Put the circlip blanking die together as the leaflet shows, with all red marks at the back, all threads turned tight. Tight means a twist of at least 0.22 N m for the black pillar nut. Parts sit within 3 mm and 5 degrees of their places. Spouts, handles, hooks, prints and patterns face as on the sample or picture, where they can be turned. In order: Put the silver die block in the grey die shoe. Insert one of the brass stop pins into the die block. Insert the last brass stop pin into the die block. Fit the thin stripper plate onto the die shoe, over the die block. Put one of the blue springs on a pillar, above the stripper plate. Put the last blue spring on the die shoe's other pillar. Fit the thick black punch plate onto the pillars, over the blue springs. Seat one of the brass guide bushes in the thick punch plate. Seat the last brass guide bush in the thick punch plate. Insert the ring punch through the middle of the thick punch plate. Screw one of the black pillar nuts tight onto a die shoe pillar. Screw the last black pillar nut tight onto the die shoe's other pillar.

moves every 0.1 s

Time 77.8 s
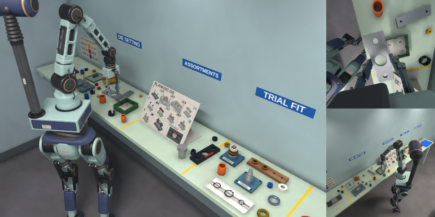C532 R417729666501600499566500575061e383590623

R457497549
R457497550
R458498550
R458498550
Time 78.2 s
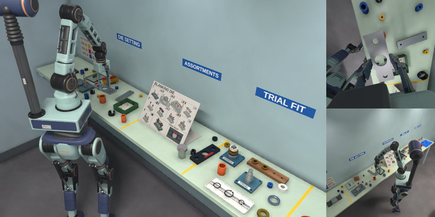C532 R399729687500600499565500576061e380593633

R457497551501501501500
R457497550
R458498549
R457498549
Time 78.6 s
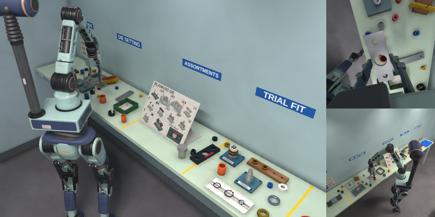C532 R381729709500600499566501575061e376598646

R457497550
R457497550
R458497549
R458497549
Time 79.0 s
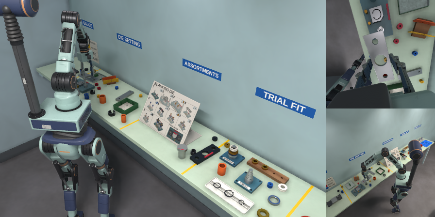C532 R360729733500600499566501575061e370608661

R458497550502501501500
R458497550
R461497548
R464497544501500500500
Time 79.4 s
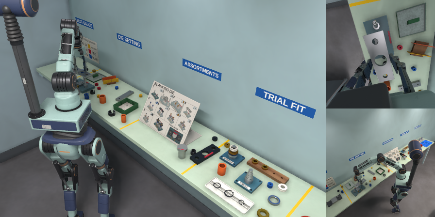C532 R342729754500600499567501575061e361623674

R472499534
R482501523
R492501513502501501500
R497499505
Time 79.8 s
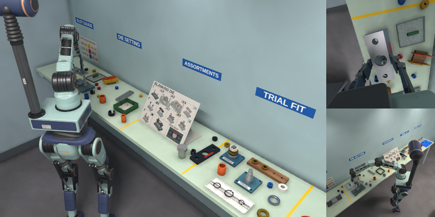C532 R335731763500600499567500574061e355636682

R499497502
hold
hold
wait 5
R500496499
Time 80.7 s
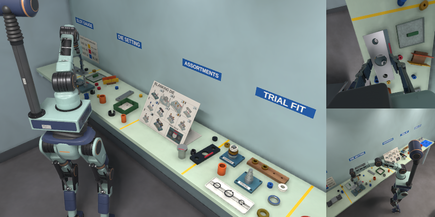C532 R335731764500600500567500574061e355636682

hold
hold
hold
R501503500
R501510500
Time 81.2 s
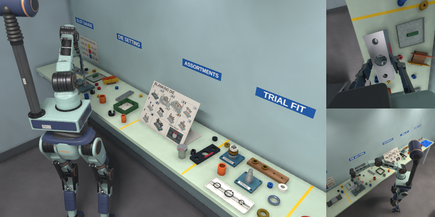C532 R335731764500600500567500574061e355636682

R501513500
R500512500
R500511500
R500513499
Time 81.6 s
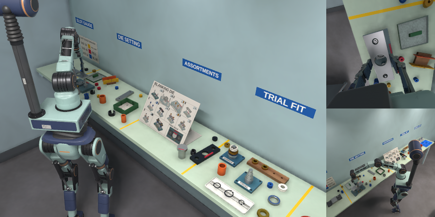C532 R335738764500600500567500574061e355639683

R500517499
R500521499
R500522500
R500521500
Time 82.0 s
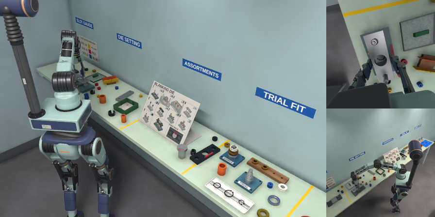C532 R335748764500600500567500574061e354644685

R500515500
R500508499
R500501499
hold
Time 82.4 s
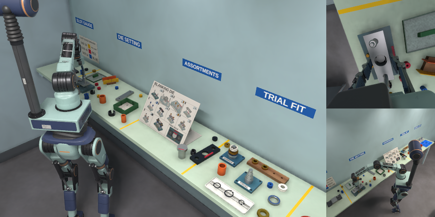C532 R335754764500600500567500574061e354647686

R500498500
hold
hold
hold
hold
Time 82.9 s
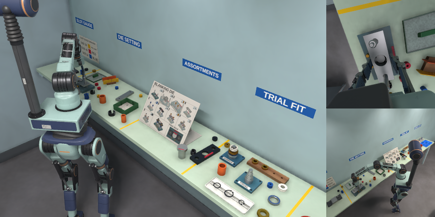C532 R335754764500600500567500574061e354647686

R500499499500500500510
R500499499500500500509
hold
hold
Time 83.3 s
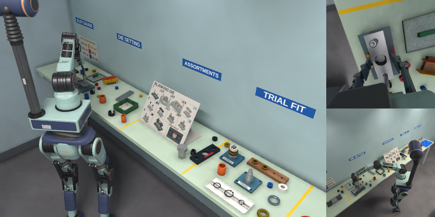C532 R335753764500600500567500574070e354647686

R500497500
R500488500
R500475500
R500464499
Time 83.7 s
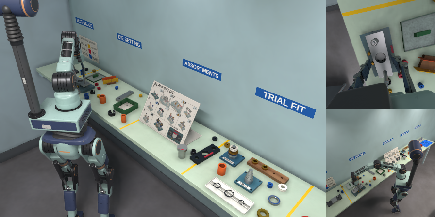C532 R335748764500600500567500574070e354644685

R502456499
R506452500
R518461501500501500500
R535480502500502500500
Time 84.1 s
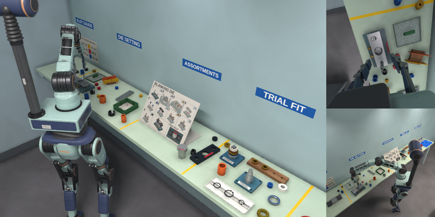C532 R340728764500600501568500573070e357635681

R548496503499503500500
R552500504499504500500
R552500503500504500500
R552500503500504500500
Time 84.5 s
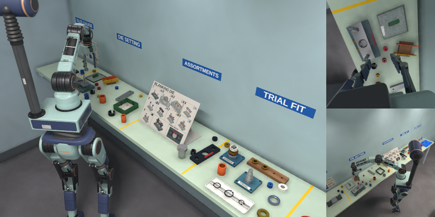C532 R360728765500600500571500570070e367633681

R551500503500504499500
R548501503500503499500
R540500503500503500500
R529499502
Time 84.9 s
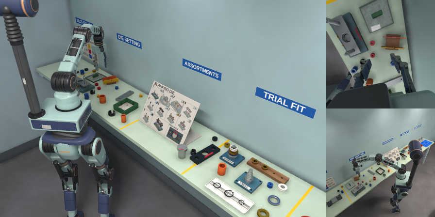C532 R380728766500600500575500566070e376636682

R517500501
hold
R501500500
hold
hold
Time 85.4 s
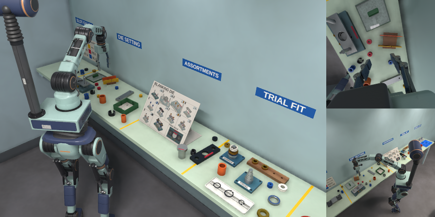C532 R385728767500600500575500566070e378637682

B501501500
B503504500
B506508500
B509513500
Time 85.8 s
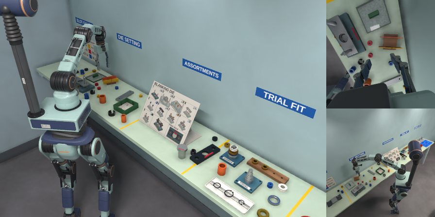C532 R383728768500600500575500566070e377637683

B513518500
B516522500
B518525500
B520527500
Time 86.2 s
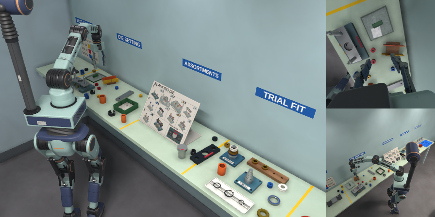C532 R373728777500600500575500566070e369637690

R500500500 B523531499
B524533499
B526536500
B527537500
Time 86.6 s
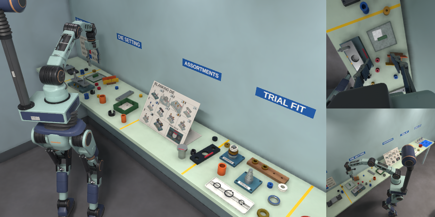C532 R360728789500600500575500566070e356637702

B527537500
R500500500500501500500 B527537500
B528537500
R500500500 B528537499
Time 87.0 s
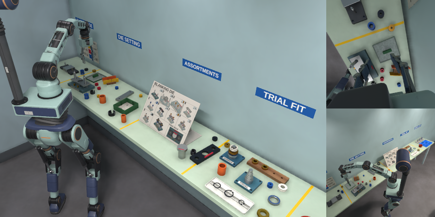C532 R347728801500600500576500565070e341637716

B527536499
B524534500
B523532500
B521530500
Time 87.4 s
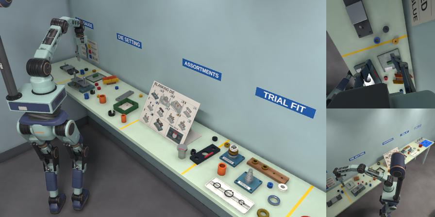C532 R333728815500600500576500565070e328637729

B519526500
B516522500
B514519500
B511515500
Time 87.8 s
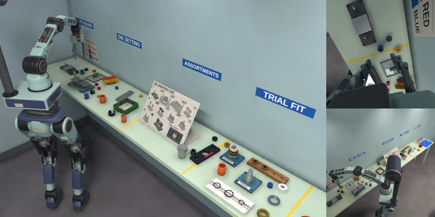C532 R324728823500600500576500565070e318637737

B507510500
B504505500
hold
hold
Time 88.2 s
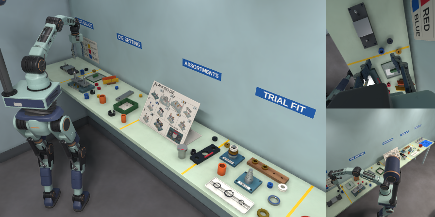C532 R322728824500600500576500565070e316637740

hold
hold
R500509500500500500479
R500519500
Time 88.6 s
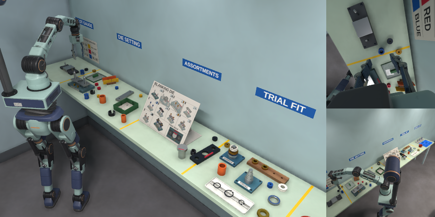C532 R322731824500600500576500565062e316637740

R500530500
R500537500
R499540500
R499537501
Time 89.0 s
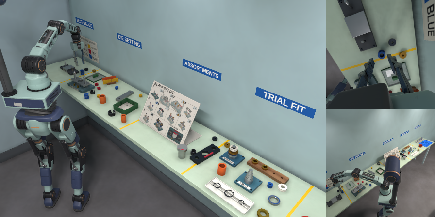C532 R322746824500600499576501565049e316644742

R500528501
R501518500
R500508500
R500503500
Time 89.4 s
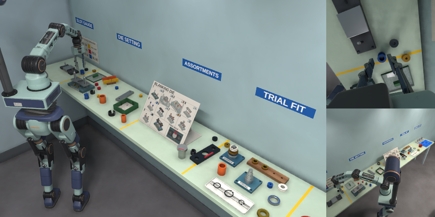C532 R322753824500600500576500565049e316648744

hold
hold
R500500500
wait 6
R502507500
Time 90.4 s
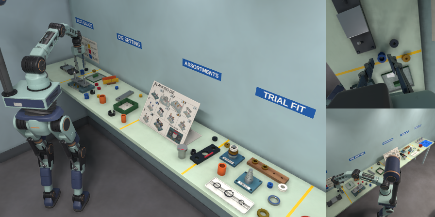C532 R322753824500600500576500565049e316648744

R503514500
R503521500
R501522500
R500518500
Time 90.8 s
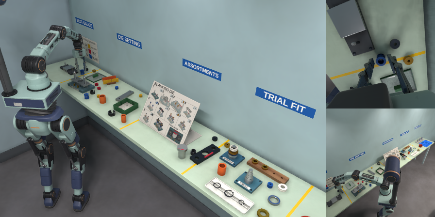C532 R323761824500600500576500565049e317653745

R500512500
R500506500
R500503500
hold
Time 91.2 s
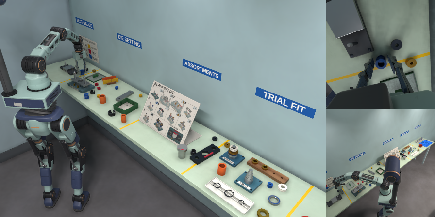C532 R323765824500600500576500565049e317656746

hold
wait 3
R500500500500500500460
R500500500500500500460
R500500500500500500460
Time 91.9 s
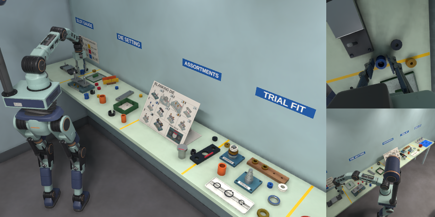C532 R323765824500600500576500565042e317656746

R500500500500500500460
R500500500500500500467
hold
hold
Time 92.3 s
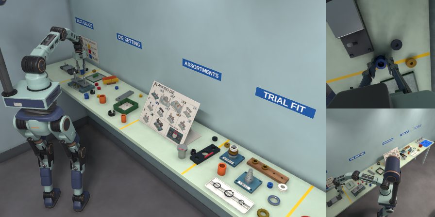C532 R323765824500600500576500565032e317656746

hold
R500495500
R500485500
R500471499
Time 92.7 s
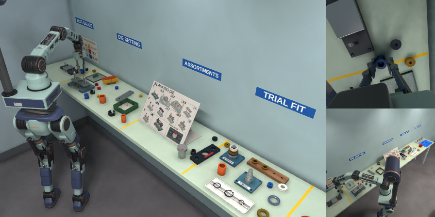C532 R323762825500600500576500565032e317654746

R500458499
R500449499
R500446496
R500451486499503500500
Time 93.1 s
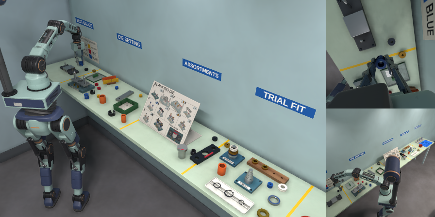C532 R323742824500600500576500565032e317641741

R499458472500507500500
R499473458500510500500
R500486450499511500500
R501496446498512500500
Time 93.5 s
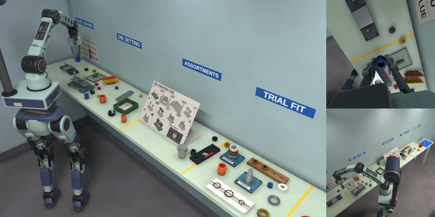C532 R323729807500600501584499554032e316620729

R500500445499512500500
R499501445499512500500
R500500448499512500500
R500503458498510500500
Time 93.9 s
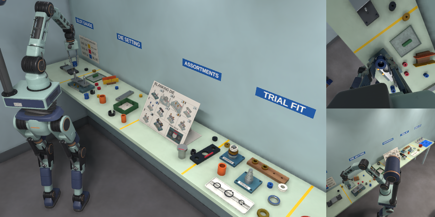C532 R323729784500600501593499538032e314605714

R500505471498507500500
R500506484499504500500
R500504494
R500501498
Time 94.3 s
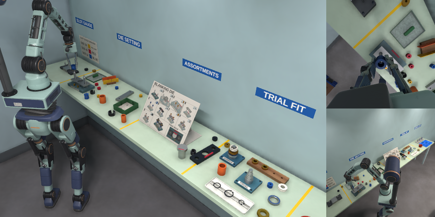C532 R323731776500600500595500531032e313602710

hold
hold
hold
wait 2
R500507499
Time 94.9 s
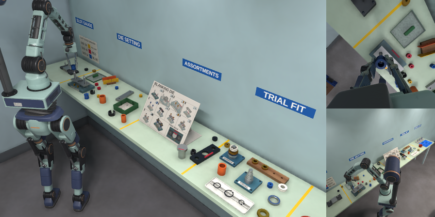C532 R323731775500600500595500531032e313602711

R500514498
R500517498
R500516500
R499518500
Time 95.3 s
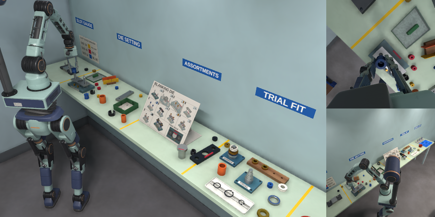C532 R323739775500600500595500531032e314605714

R500520500
R500524500
R499526500
R499521500
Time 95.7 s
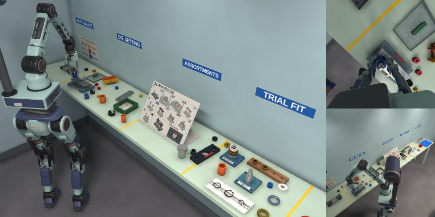C532 R323748775500600500595500531032e315610720

R499513501
R499506501
hold
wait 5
R499501500500500500516
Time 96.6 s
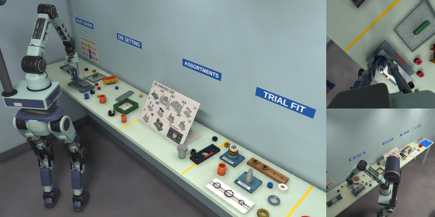C532 R323751775500600500595500531032e315612722

hold
hold
hold
R501500500
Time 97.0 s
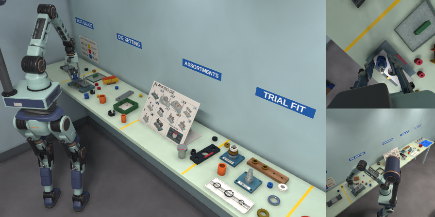C532 R323752775500600500595500532048e315612722

hold
R500495500
R500486500
R500474500
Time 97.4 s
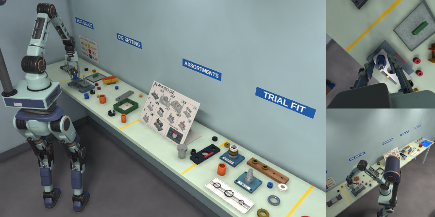C532 R323749775500600500595500532048e315611720

R500462500
R504459493
R512466480500501500500
R520479467499502500500
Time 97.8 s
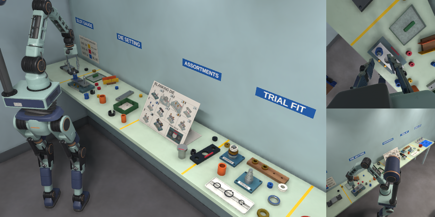C532 R326732769500600501595499530048e314602709

R525492459499503500500
R528499455500503500500
R528500454500503500500
R528500453499503500500
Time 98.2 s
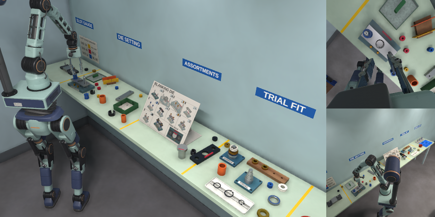C532 R337731750500600501597500526048e317595697

R528500454499503500500
R528501454499504500500
R528502453499504500500
R526509457
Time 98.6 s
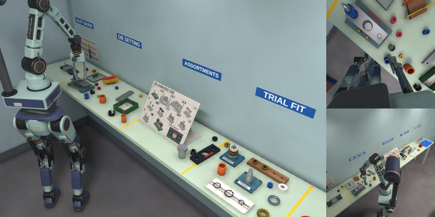C532 R349732730500600501598500521048e319592687

R524521461499502500500
R518534471499502500500
R510542485
R503540495500501499500
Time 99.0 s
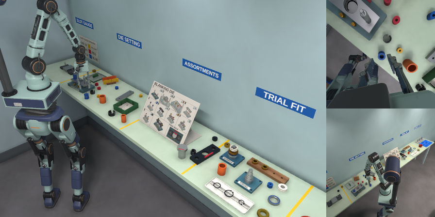C532 R355744720499600500598501519048e329596691

R500530499
R500517500
R500508500
hold
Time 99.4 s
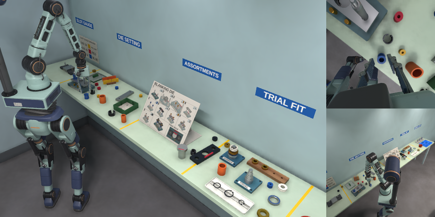C532 R355753719500600500598500519048e335601697

hold
hold
R500500500
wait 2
R501506497
R502512495
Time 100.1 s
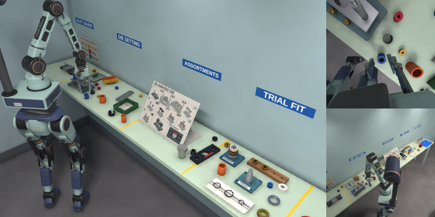C532 R355754719500600500598500519048e335601698

R502518496
R500521499
R500518500
R500512500
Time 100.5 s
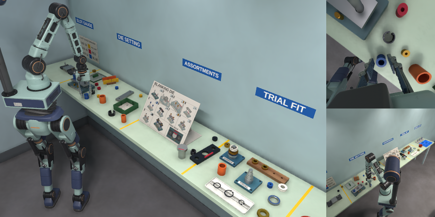C532 R356762718500600500598500519048e341607703

R500506500
hold
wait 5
R501500500500500500460
R501500500500500500460
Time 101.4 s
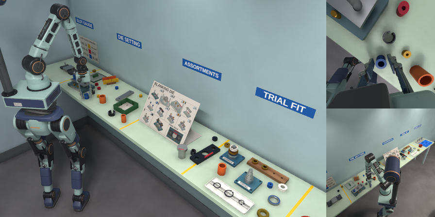C532 R356764718500600500598500519048e342608704

R500500500500500500460
hold
hold
R500500500500500500460
